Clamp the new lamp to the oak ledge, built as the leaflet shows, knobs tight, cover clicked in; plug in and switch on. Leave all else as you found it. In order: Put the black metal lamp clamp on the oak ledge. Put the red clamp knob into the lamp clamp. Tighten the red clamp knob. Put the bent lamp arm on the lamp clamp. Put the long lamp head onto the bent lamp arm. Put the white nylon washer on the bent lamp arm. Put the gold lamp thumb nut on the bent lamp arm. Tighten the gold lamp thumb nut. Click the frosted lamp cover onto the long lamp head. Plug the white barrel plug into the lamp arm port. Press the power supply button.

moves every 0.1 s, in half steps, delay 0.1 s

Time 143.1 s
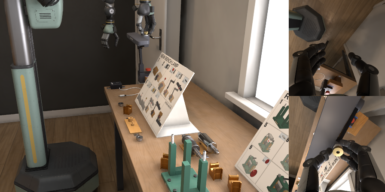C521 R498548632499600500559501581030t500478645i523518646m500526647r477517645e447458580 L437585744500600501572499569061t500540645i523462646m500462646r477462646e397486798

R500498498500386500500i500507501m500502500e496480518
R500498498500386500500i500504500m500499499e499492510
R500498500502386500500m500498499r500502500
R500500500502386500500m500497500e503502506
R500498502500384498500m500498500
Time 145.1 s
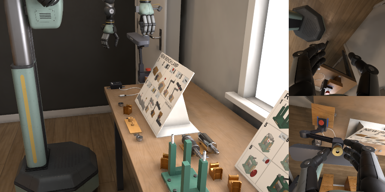C521 R498548633500600500555500416036t500473645i523526646m500526647r477526646e446454582 L437585744500600501572499569061t500540645i523462646m500462646r477462646e397486798

R496498497500416500500t500506499i500495500m500495500r500495500
R496500501500444500500r500492500e483458534
R496498499500468498500t500505500i500495500m500495500r500496500e478452539
Rt500505500i500495500m500499500r500496500
R496498499i500496500m500501500r500496500
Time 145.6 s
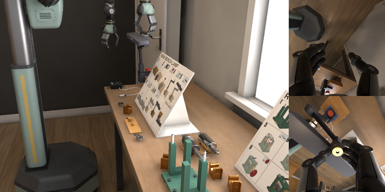C521 R498548633500600500592500461027t500478645i523521646m500523647r477520646e442445588 L437586745500600501572500569061t500540645i523462646m500462646r477462646e397486798

Rt500502499i500500499m500498499r500499500
Rt500504498i500499499m500495498r500498499
Rt500507497i500498499m500493498r500498499
hold
R498498500500506500500t500508498i500497500m500493499r500497500
R500498502500542500500t500507498e521534483
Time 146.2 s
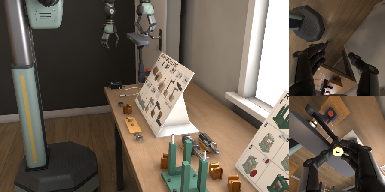C521 R497548633500600500592500461024t500482644i523517645m500523646r477517646e441445588 L437585744500600501572499569061t500540645i523462646m500462646r477462646e397486798

R500498502500586500500t500507498m500491499e535564464
R500498498502606500500t500508497i500498499m500489497r500497499
R500498498500610500500t500508497i500497499m500488497
R500498500500610500500t500509497
R498498500500610500500t500510497r500498500e510514503
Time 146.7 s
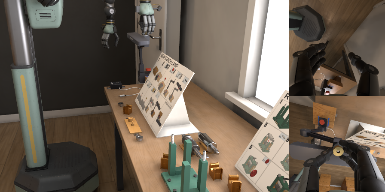C521 R498548633501600500541500409023t500483644i523514645m500523647r477513645e446455581 L437585744500600501572500569061t500540645i523462646m500462646r477462646e397486798

R498498498500610502500m500488497
R500498498500610500500i500499500
R500498498500610500500t500509497e508516501
R498498498500612500500t500507497m500489497e503500508
R498498498500612500500t500506498i500501500m500490497r500501500
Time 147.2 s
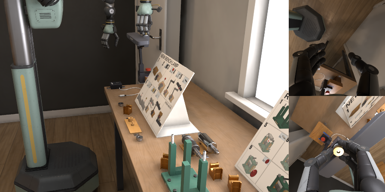C521 R499548633500600500442500419022t500483644i523512645m500523647r477511645e448459580 L437585744500600501572499569061t500540645i523462646m500462646r477462646e397486798

R498498498500612500500t500504499i500502501m500491498r500502501e503502506
R499500496500612500500t500504499e501496508
R499498496500612500500i500502501
R496498497500610500500t500503499r500502500e506508501
R496500497500610500500t500503499i500502500m500492498e499496506
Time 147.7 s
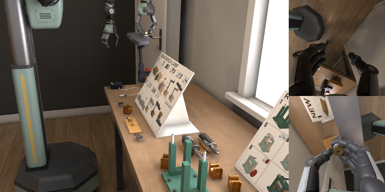C521 R499548632500600499401500512023t500482645i523514645m500523648r477513646e448459580 L437585744500600501572499569061t500540645i523462646m500462646r477462646e397486798

R496500497500612500500t500502499m500493498e499496506
R496498499500610500500t500503499
R496500497500612500500t500505498i500499500m500492498e502500502
R496500497500610500500t500508498i500498500m500491498r500498500
R494498499500610500500t500509497i500497500e502500502
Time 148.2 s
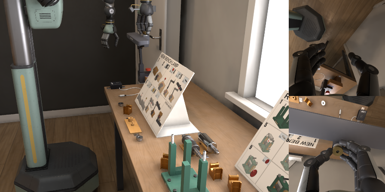C521 R499548632500600500461500592023t500481645i523515645m500522647r477514646e448459580 L437585744500600501572499569061t500540645i523462646m500462646r477462646e397486798

R494498499502612500500e500500500
R494498501500612500500t500507498i500499500
R496500501500610500500t500505498i500501500m500491498r500501500e501500504
R496500501500610500500t500503499i500502500m500492498r500502500
R496498501500612500500t500502499m500494498e504504503
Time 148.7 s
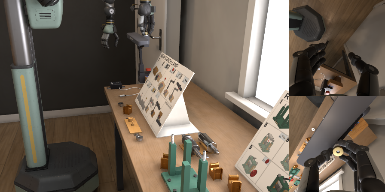C521 R498548632500600500560500580023t500482645i523513645m500523648r477513646e448459579 L437585744500600501572499569061t500540645i523462646m500462646r477462646e397486798

R496500501500610500500t500501499i500500501m500498499r500499500e504504503
R498498502500600500500t500501500i500499500m500501500r500499500
R498498500500528500500t500501500i500499500
R498498498500442500500t500499500i500500499m500501500r500501500e499492508
R498498498500398500500i500501500m500501500r500502500
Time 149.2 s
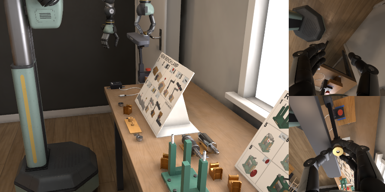C521 R498548632500600500599500513025t500481645i523514646m500524648r477513646e448461578 L437585744500600501572499569061t500540645i523462646m500462646r477462646e397486798

R498498498500390500500t500497500i500503500m500503500r500504500e496482514
R498498498500390500500t500493500i500508501m500506500r500509501
R500498498500390500500t500492500i500510501r500510501e494480515
R500498498500390500500t500494500i500509501m500502499r500508501
R500498500500390498500m500499499r500505500
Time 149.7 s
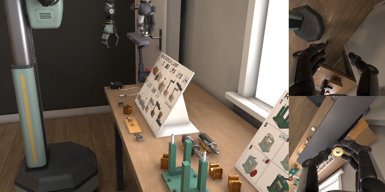C521 R498548632499600500542500591036t500475645i523520646m500529648r477521646e446456581 L437585744500600501572499569061t500540645i523462646m500462646r477462646e397486798

R498498500500390498500i500503500m500497499e501498506
R498498500500390500500
R500498500500392500500m500498500r500501500e505504507
R500498500500390500500
R498498500500390500500e505502507
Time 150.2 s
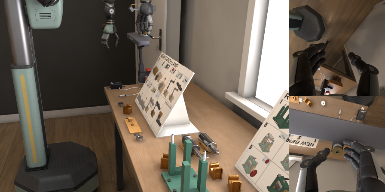C521 R499548632500600500443500582037t500472645i523526647m500527647r477526646e446454582 L437585744500600501572499569061t500540645i523462646m500462646r477462646e397486798

R498498502500390500500
R498500502500390500500e506506503
R498498502500392498500
R498498500500390498500e502502502
R496498501500390500500
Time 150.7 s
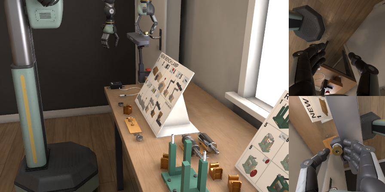C521 R499548632500600500400500492037t500472645i523526647m500526647r477526646e446454582 L437585744500600501572500569061t500540645i523462646m500462646r477462646e397486798

R496500501500390500500e503504505
R496498501500390500500e506508501
R496498499500392500500
R496498499500390500500e502502502
R496498499500390500500
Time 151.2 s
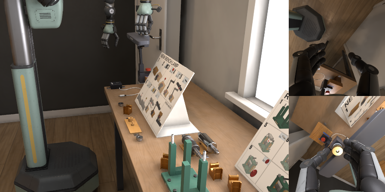C521 R498548633500600500457500410037t500472645i523526647m500526647r477526646e446454583 L437585744500600501572499569061t500540645i523462646m500462646r477462646e397486798

R496498499502390500500e504508501
R496498499502392500500
R496500497500390500500t500502500i500499500m500498500r500499500
R496498497500390498500t500505500i500495500m500495500r500495500
R496498497500396498500m500495500e492476517
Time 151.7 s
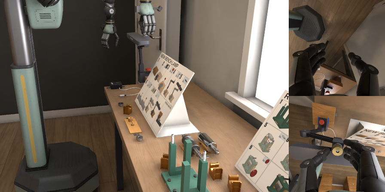C521 R498548633499600500557501418036t500472645i523526647m500526647r477526646e445453583 L437585744500600501572499569061t500540645i523462646m500462646r477462646e397486798

R496498497500434500500t500505500i500495500m500495500r500495500
R496496499500476500500t500505500i500495500m500495500r500495500
R496500499500496500500t500505500i500495500m500499500r500495500
Rt500503499i500499500m500498499r500500499
Rt500506497i500499499m500495498r500499499
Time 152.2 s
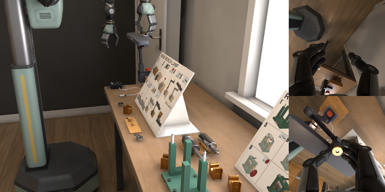C521 R498548633500600500590500456025t500479645i523518647m500522647r477518646e444449585 L437585744500600501572500569061t500540645i523462646m500462646r477462646e397486798

R498498500t500510495i500497498m500492497r500497498
R498498500500522500500t500510496
R500498500500566500500t500510497i500496499m500490498r500496499e516530490
R500498500500598500500
R500498500500610500500m500489497
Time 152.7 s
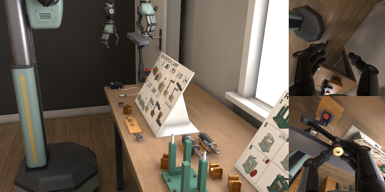C521 R498548633500600500570500429023t500482644i523514645m500523647r477515644e445452583 L437585745500600501572499569061t500540645i523462646m500462646r477462646e397486798

R500498500500610500500i500498500m500488497r500498500
R498498498500610500500t500509497e508512499
R498498498500612500500t500510497
R498498498500610500500
R498498498500610500500e508516501
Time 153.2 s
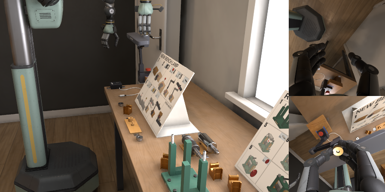C521 R498548633500600500474500404023t500482644i523512645m500522647r477512644e447457581 L437585745500600501572500569061t500540645i523462646m500462646r477462646e397486798

R498498498500612500500e505508505
R498498498500610500500t500508497e503500506
R498498498500612500500r500500501e501496508
R498498498500612500500t500507497i500501500m500489497
R496498497500612500500t500506498r500501501e503500506
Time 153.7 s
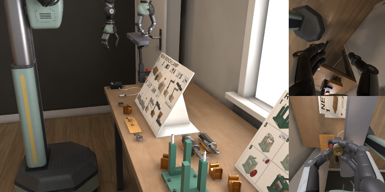C521 R499548633500600500403500476023t500483644i523512645m500523647r477513645e448459580 L437586744500600501572499569061t500540645i523462646m500462646r477462646e397486798

R496498497500610500500i500501501m500490498
R496498497500612500500t500506498m500489497e503502505
R496500497500612500500t500506498e501496506
R496498499500612500500t500505498i500501500m500491498r500501500
R496498499500610500500m500492498e501498506
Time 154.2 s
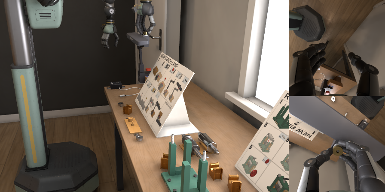C521 R499548632500600499431500572023t500482645i523513646m500522647r477513645e448459580 L437585744500600501572499569061t500540645i523462646m500462646r477462646e397486798

R496500497500610500500t500505499r500501500
R496498499500610500500t500505498m500491497e501502504
R496500499500612500500t500506498e501498506
R496498499500612500500t500507498
R496498499500610500500t500508498i500499500m500491498r500499500e501500504
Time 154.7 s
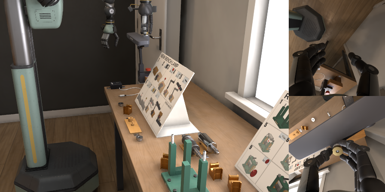C521 R498548632500600500529501596023t500481645i523514645m500521647r477514646e448459580 L437585744500600501572499569061t500540645i523462646m500462646r477462646e397486798

R496500499500610500500e501496506
R496498501500610500500e503502505
R496500501500612500500t500504499m500494499e503502505
R498500502500612500500t500500499i500501500m500499500r500501500
R498498502500570500500t500499500m500500499
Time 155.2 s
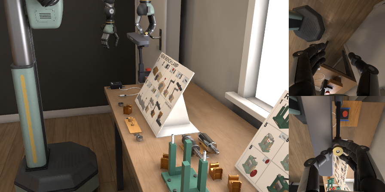C521 R498548632500600500597500523024t500482645i523513645m500522648r477513645e448459580 L437585744500600501572499569061t500540645i523462646m500462646r477462646e397486798

R498500500500480500500t500499500i500502500m500500499r500502500e499494508
R498500498500414500500t500499500i500502500m500501500r500502500
R498498498500390500500t500498500i500502500m500501500r500502500
R498498498500388500500t500495500i500505500m500505500r500505500e494480513
R498498498500390500500t500492500i500509501m500506500r500509501
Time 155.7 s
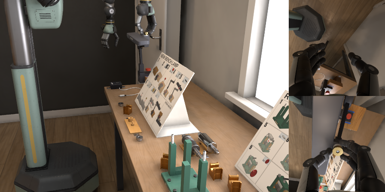C521 R498548632499600500578501562028t500479645i523516645m500524647r477516646e447458580 L437585744500600501572499569061t500540645i523462646m500462646r477462646e397486798

R498498498500390500500t500494500i500509501m500504500r500509501
R498498500502390498500m500500499e501496506
R498498500502388500500m500498499
R500498498500390500500i500502500r500502500e505502507
R500498500500390498500m500499500
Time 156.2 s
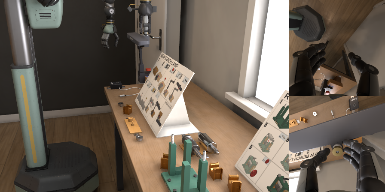C521 R498548632499600500485500599037t500473645i523525646m500527647r477525646e446454582 L437585744500600501572499569061t500540645i523462646m500462646r477462646e397486798

R500500500500390500500e505506505
R498498500500390500500
R498498502500390500500e503502506
R498498502500390498500
R498500502500388498500e505506505
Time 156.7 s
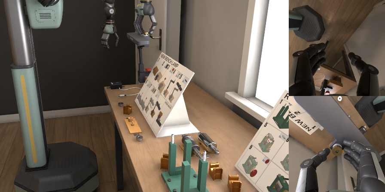C521 R499548632500600500407500536037t500472645i523526646m500526647r477526646e446454582 L437585744500600501572499569061t500540645i523462646m500462646r477462646e397486798

R498498502500388500500
R498498500500390500500e503502506
R498498502500390500500e504506503
R496500499500390500500
R496498499500388500500e504504501
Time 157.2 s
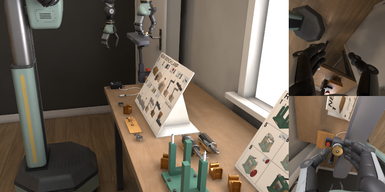C521 R499548633500600500423500437037t500472645i523526646m500526647r477526646e446454582 L437585744500600501572499569061t500540645i523462646m500462646r477462646e397486798

R494498501500390498500
R496500499500390500500e504506501
R496498499500390500500
R496498499502390500500e502502502
R496498499500388500500
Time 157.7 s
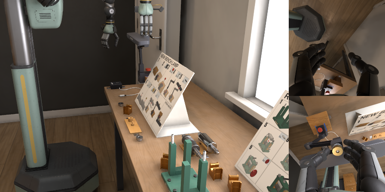C521 R498548633500600500517500401037t500472645i523526646m500526647r477526646e446454582 L437585744500600501572500569061t500540645i523462646m500462646r477462646e397486798

R496498497500392500500t500504499i500497500m500497500r500497500
R496498499500400500500t500506499i500496500m500495500r500495500
R496498497500414498500t500506500i500496500m500495500e492480515
R496498497500446500500t500505500i500496500m500495500r500495500
Rt500504500i500496500m500501500r500495500
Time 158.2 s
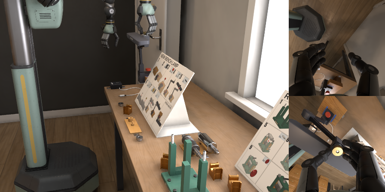C521 R498548632500600500588500453028t500477645i523522646m500523647r477522646e444451584 L437585744500600501572500569061t500540645i523462646m500462646r477462646e397486798

Rt500504500i500496500m500501500r500495500
Rt500501500i500501500m500499499r500501500
R498500500500508500500t500504499i500499500m500495499r500499500
R498500500500546498500t500509497i500497499m500493499r500497499e512522489
R500498500500588498500t500512495i500495498m500492498r500495498
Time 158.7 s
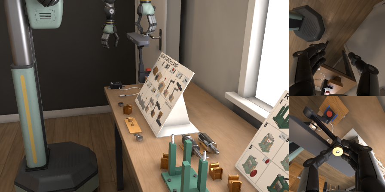C521 R498548633500600500586500450025t500480645i523520646m500523647r477518646e444450585 L437585744500600501572499569061t500540645i523462646m500462646r477462646e397486798

R500498500502608500500m500492498
R500498500500612500500t500511496i500496499m500489497r500496499
R500498498500610500500e510516499
R498498498500612500500
R498498498500612500500
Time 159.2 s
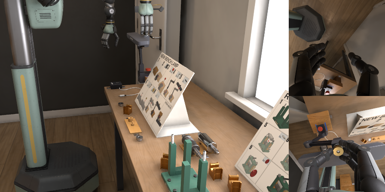C521 R498548633500600500503500400023t500483644i523514644m500523647r477512645e447456581 L437585745500600501572500569061t500540645i523462646m500462646r477462646e397486798

R498498498500610500500i500499500m500488497e508516501
R498498498500610500500
R498498498500610500500e505506505
R498498498500612500500e501492508
R498498498500612500500
